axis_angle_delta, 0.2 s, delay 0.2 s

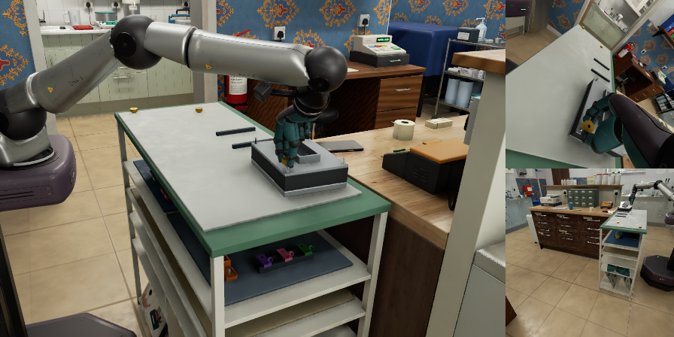R 593 -264 955, 1 0 -100, 6 100 0, 16, tips 14 31 124, 23 61 125, 6 63 125, -10 43 55, -22 42 51. Base. Camera 236 -1030 1294, 32 86 -40, 94 -34 2

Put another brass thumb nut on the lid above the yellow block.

position: 0.0 0.0 -0.5; gripper: 0.0; thumb: 0.4 2.9 -1.2; index: -0.3 -1.7 -0.7; middle: 0.0 -1.3 -0.6; ring: 0.0 0.0 0.0; little: 0.1 -0.1 0.0
base: 0.0 0.0 0.0
